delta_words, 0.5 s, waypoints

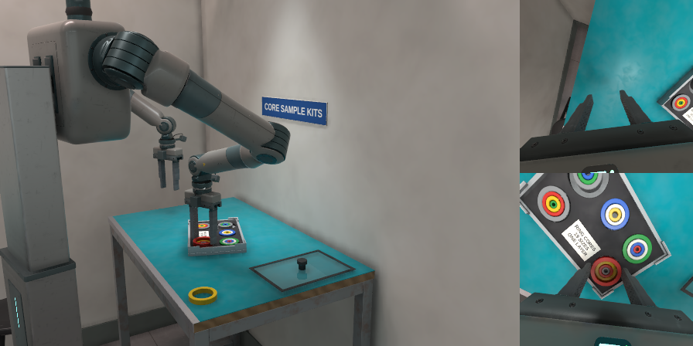R -197 569 1495, 0 100 0, 81 -1 -59, 72. L -388 484 1890, 0 100 0, 84 0 -55, 64. Camera 612, 0 22 98, 100 1 0

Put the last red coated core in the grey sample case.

R down 10 close 12 L right 0
